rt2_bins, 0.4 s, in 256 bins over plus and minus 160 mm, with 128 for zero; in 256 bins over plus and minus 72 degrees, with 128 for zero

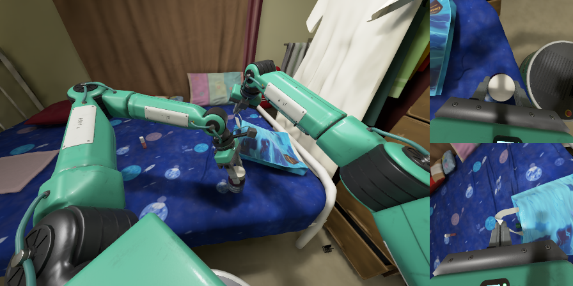R 654 340 250, 30 50 -81, 51 -81 -30, 2. L 446 198 122, 10 -41 -90, -97 -26 1, 52. Camera 124 55 508, 64 49 -59, 61 -79 0

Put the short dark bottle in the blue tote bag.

0 128 128 128 128 128 128 255 144 200 145 117 124 133 157
